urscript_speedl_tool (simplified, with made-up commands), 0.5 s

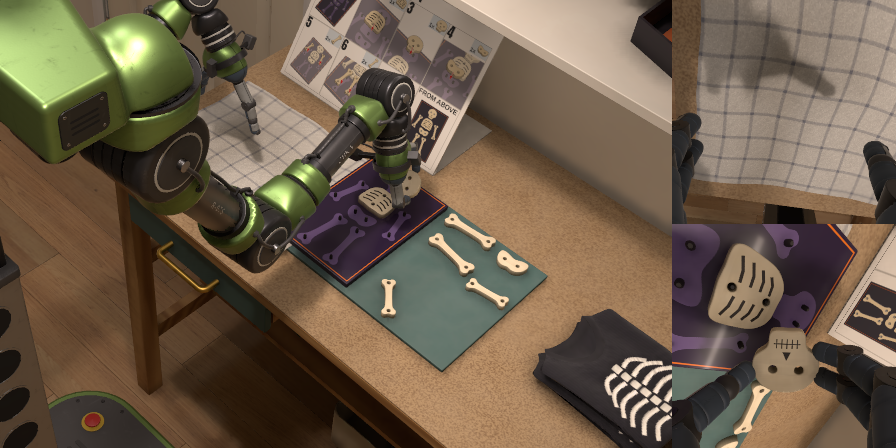R 229 1363 1366, 33 87 36, 11 -42 90, 45, tips 0 -31 145, 12 31 147, -12 31 147. L -111 1335 1510, 0 100 0, 78 0 -63, 126, tips 0 75 145, 12 -74 147, -12 -74 147. Base. Camera 2248, 5 73 68, 100 -7 0

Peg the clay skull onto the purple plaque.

right: speedl(in_tool([0.012, 0.028, 0.038, 0.31, 0.35, -0.83]), a=5)
right: rq_move(194)
right: set_thumb([0.000, 0.000, 0.000])
right: set_index([0.000, 0.000, 0.000])
right: set_middle([0.000, 0.000, 0.000])
left: speedl(in_tool([0.001, 0.000, 0.000, 0.00, 0.00, 0.00]), a=5)
left: rq_move(0)
left: set_thumb([0.000, 0.000, 0.000])
left: set_index([0.000, 0.000, 0.000])
left: set_middle([0.000, 0.000, 0.000])
set_base([0.000, 0.000, 0.000])
